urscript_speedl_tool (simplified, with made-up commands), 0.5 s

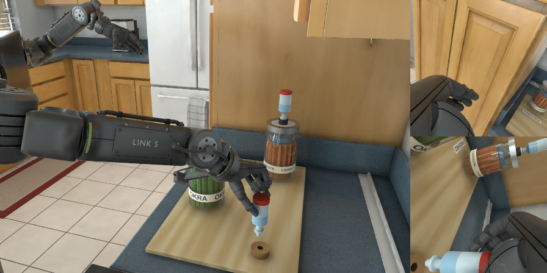R 108 381 569, 48 85 -22, 50 -6 86, 27, tips 13 18 104, 20 57 106, 5 58 105, -8 34 51, -18 33 46. L -263 149 1176, 42 60 -68, -79 -13 -60, 81, tips 13 10 103, 18 -89 104, 3 -89 105, -11 -90 102, -24 -88 86. Base. Camera 509, 0 38 93, 100 0 0

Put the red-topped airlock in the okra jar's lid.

right: speedl(in_tool([0.002, 0.074, -0.205, -0.05, 0.01, -0.07]), a=5)
right: rq_move(219)
right: set_thumb([-0.001, 0.007, -0.001])
right: set_index([-0.001, -0.003, -0.002])
right: set_middle([0.000, -0.003, -0.002])
right: set_ring([0.000, 0.002, -0.003])
right: set_little([-0.001, 0.002, -0.002])
left: speedl(in_tool([0.000, 0.000, 0.000, 0.00, 0.00, 0.00]), a=5)
left: rq_move(0)
left: set_thumb([0.000, 0.000, 0.000])
left: set_index([0.000, 0.000, 0.000])
left: set_middle([0.000, 0.000, 0.000])
left: set_ring([0.000, 0.000, 0.000])
left: set_little([0.000, 0.000, 0.000])
set_base([0.000, 0.000, 0.000])
